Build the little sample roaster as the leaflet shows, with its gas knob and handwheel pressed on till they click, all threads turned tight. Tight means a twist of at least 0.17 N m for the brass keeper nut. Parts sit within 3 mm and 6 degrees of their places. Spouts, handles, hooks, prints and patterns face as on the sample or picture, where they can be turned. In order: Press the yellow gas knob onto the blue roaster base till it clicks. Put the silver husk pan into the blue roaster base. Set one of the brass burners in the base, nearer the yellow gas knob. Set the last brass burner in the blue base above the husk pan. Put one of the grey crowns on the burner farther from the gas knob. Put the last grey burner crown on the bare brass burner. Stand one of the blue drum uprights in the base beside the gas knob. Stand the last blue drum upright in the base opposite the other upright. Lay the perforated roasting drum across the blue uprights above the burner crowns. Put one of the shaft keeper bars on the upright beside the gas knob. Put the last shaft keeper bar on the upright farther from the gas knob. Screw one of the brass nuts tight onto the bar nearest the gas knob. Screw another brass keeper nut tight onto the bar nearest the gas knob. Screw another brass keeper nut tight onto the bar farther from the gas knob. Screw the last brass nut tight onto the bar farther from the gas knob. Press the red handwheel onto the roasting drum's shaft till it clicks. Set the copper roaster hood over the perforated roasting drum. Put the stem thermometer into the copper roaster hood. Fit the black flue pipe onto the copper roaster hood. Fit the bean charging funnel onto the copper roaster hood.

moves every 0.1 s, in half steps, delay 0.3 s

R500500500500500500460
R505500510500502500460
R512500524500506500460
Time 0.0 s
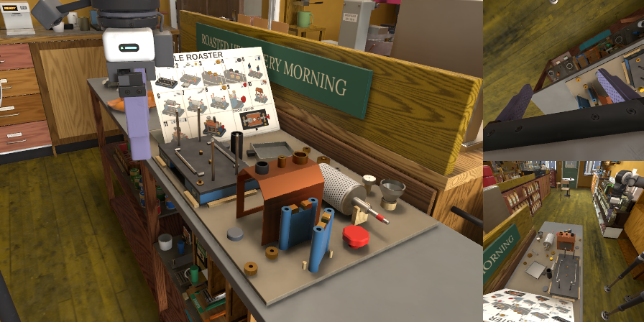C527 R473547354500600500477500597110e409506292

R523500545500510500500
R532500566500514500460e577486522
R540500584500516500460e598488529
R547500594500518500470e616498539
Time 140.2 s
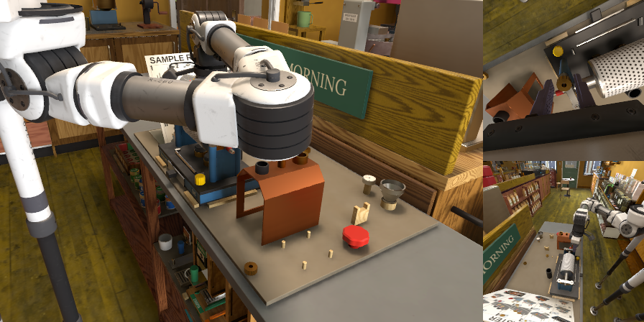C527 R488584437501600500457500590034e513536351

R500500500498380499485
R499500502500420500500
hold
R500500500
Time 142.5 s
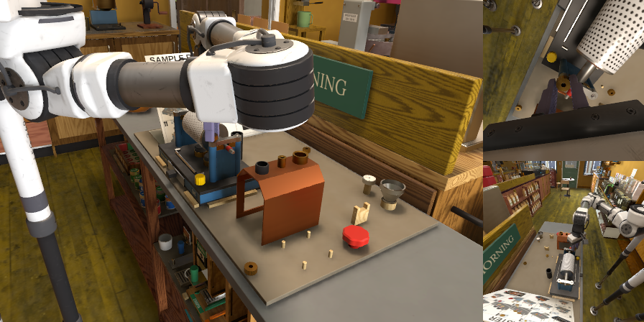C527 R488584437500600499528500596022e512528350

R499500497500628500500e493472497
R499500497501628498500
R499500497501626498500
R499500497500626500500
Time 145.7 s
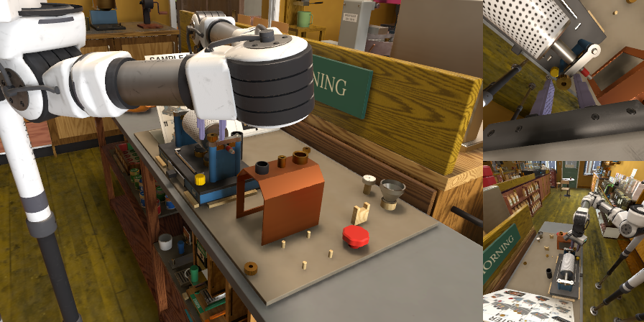C527 R488584437500600500600500504034e512528350

R500500500500372500500
R500500500499372502500
R500500500500374500500
R500500500500374500500e499500502
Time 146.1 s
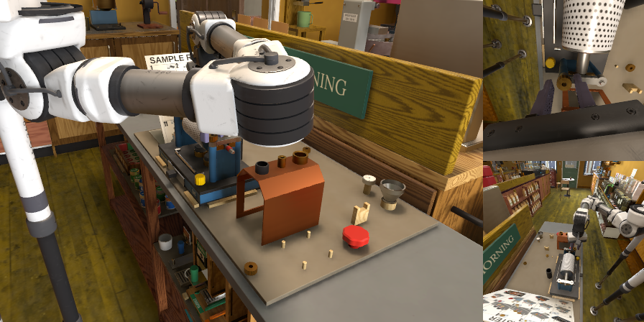C527 R488584437501600500569500572034e513533350

R500500500500372500500e498486499
R500500500498372499500
R500500500500372500500
R500502500500374500500
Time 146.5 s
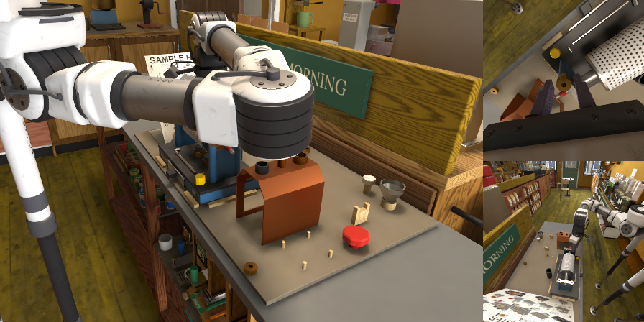C527 R488584437500600500478500598034e513537351

R500500500500374500500
R500500500498380499485
R500500500498420499500
R500500500500466500500
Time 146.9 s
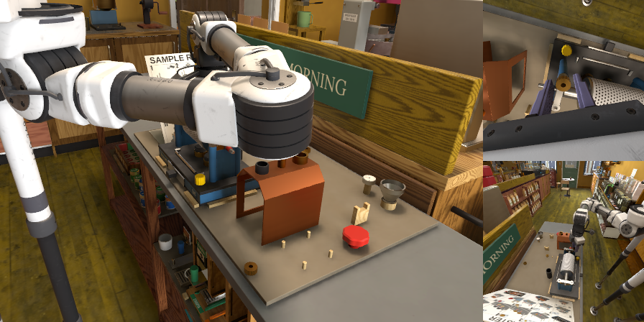C527 R488584437500600500411500545034e513537351

hold
hold
hold
R498500499500546500495
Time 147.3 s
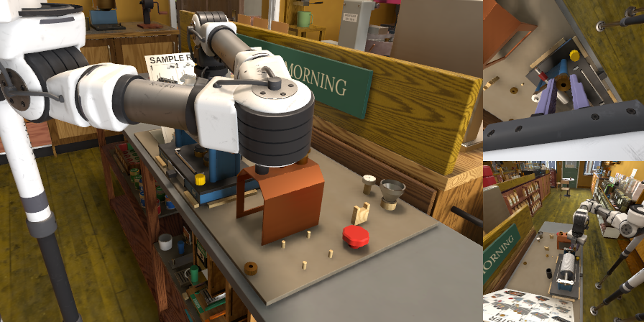C527 R488584437501600500400501490024e514540352

R498500499500592500500
R498500499500618500500
R498500499500618500500e500486496
R500500500500618500500
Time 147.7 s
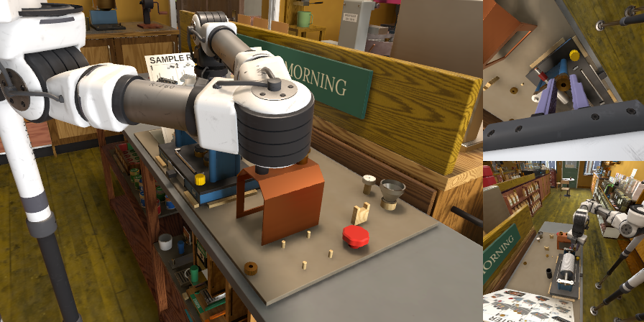C527 R488584437500600500400500491023e513539351

R500500500500618500500
R500500500500618500500
R500500500500618500500
R500500500500618500500
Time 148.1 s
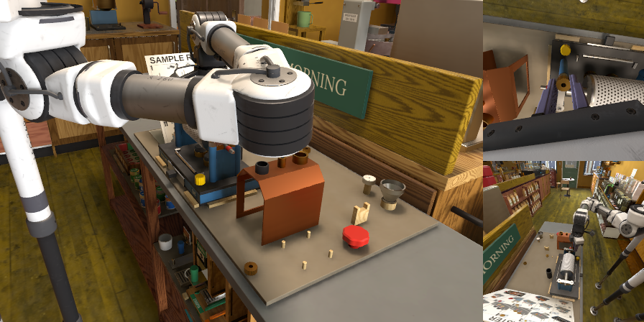C527 R488584437500600500430501571022e513536351

R500500500501618498500
R501500498501618498500
R501500498501618498500e496480494
R501500498502618501500
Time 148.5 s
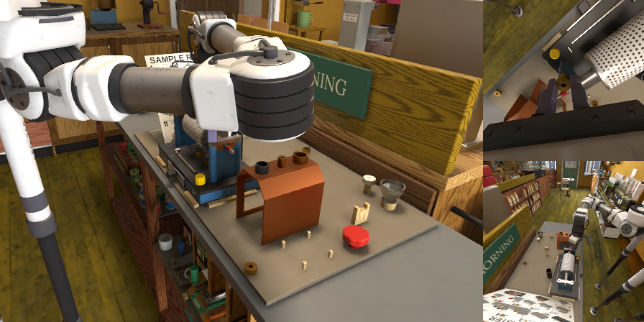C527 R488584437500600499504501600022e513531350

R501500498502618501500
R499500497500620500500
R499500497498620499500
R499500497500618500500
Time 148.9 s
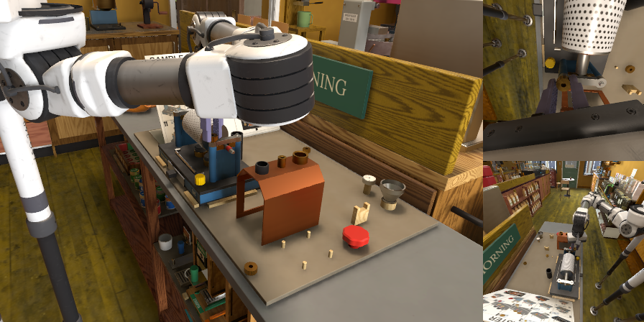C527 R488584437500600500575500566022e512526350

R499500497500618500500
R499500497498618499500e495470502
R499500497498618499500
R499500497500618500500
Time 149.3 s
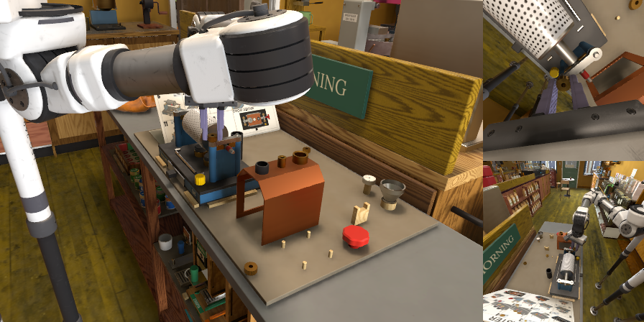C527 R488584437500600500599500490022e510520349

R499500497500618500500
R498500499500618500500
R496500499500618500500e499498502
R496500499500618500500e503508497
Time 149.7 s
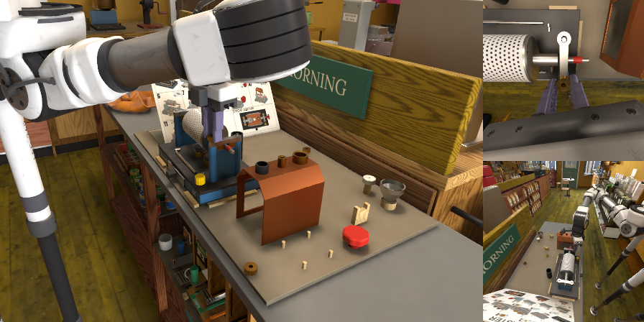C527 R488584437500600500569500427022e509513350

R500500500500500500500e500500500
hold
hold
hold
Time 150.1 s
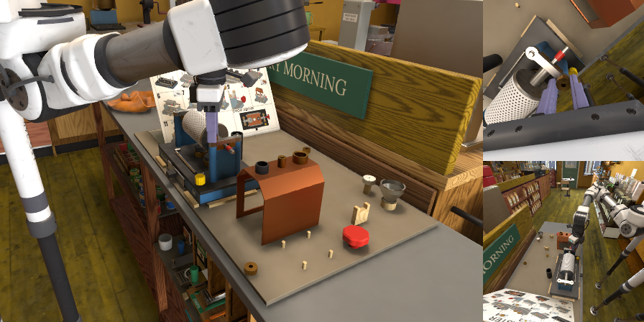C527 R488584437501600500485500401023e508511350

hold
R500500500500500500500
R500500500500506500500
R500500500500514500500
R500500500500520500500
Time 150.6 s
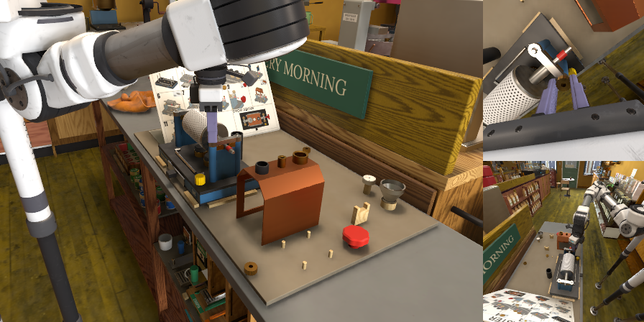C527 R488584437501600500504500400022e508509350

R500500500500522500500
R500500500500516500500
hold
hold
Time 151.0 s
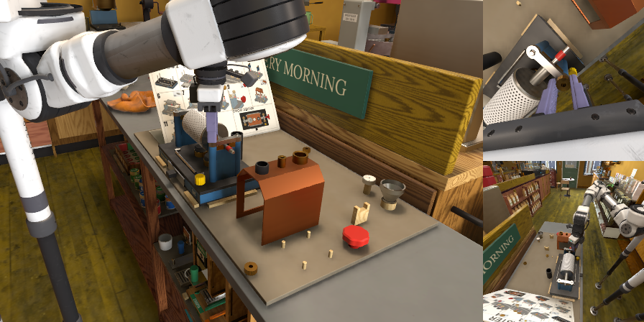C527 R488584437501600500496500400022e508509350

R502500501500502500514
hold
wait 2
R500500500500502500500
hold
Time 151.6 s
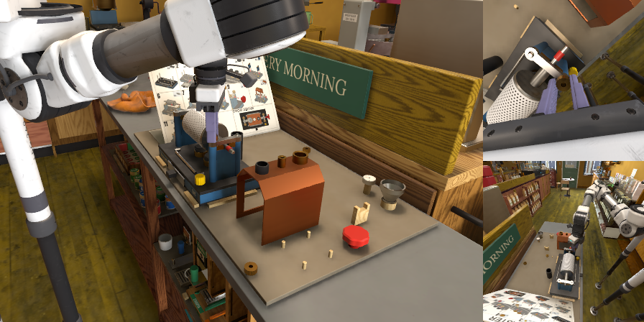C527 R488584437501600500492500400022e507508350

hold
hold
R498484499
R499466497500496500503e498506489
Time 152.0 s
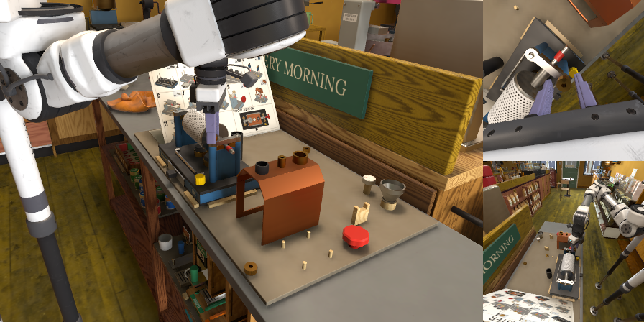C527 R488584437501600500491500400036e507508350

R505452482500480500500e491514469
R513452462500462500500e480520447
R521466435500444500500
R526484416499434502500
R531496403497430501500
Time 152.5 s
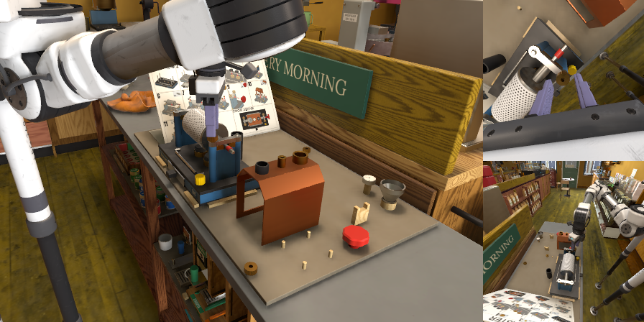C527 R488578436501600500496500400036e507509348

R532500401498430499500
R532500401498428499500
R532500401500428500500
R532500401500428500500
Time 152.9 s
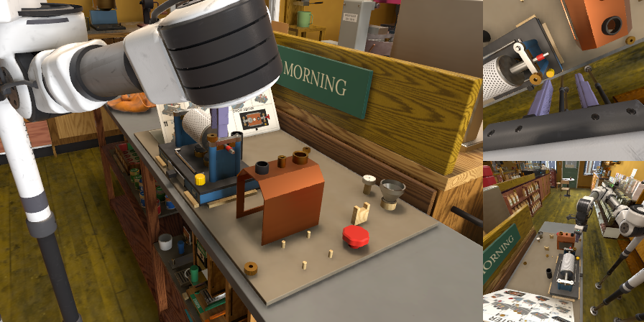C527 R494574421500600500537500407039e498517330

R534500402498428499500e410524433
R534502402498428499500e404494444
R531504403498428499500e405486452
R528516410498428499500e424518464
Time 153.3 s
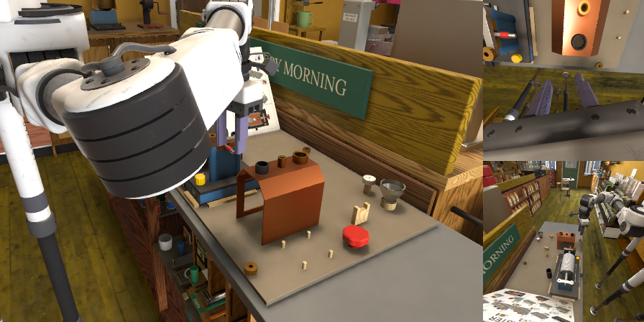C527 R500574401500600501576500435039e482529313

R526534422498428499500e442542473
R520566441499430502500e459564480
R513590460500434500500
R506608479498442499500
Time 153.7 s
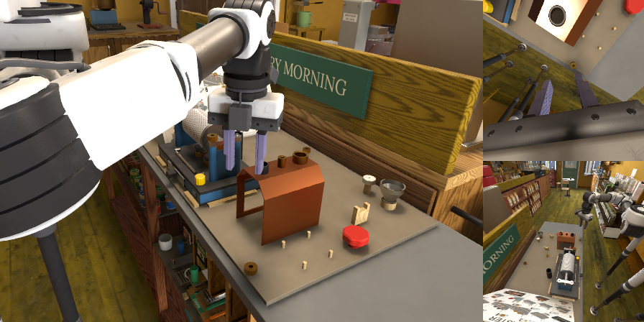C527 R506575382501600500598499479039e464529303

R503614493498448499500
R500608500498456499500
R500596500500464500500
R500572500500476500500
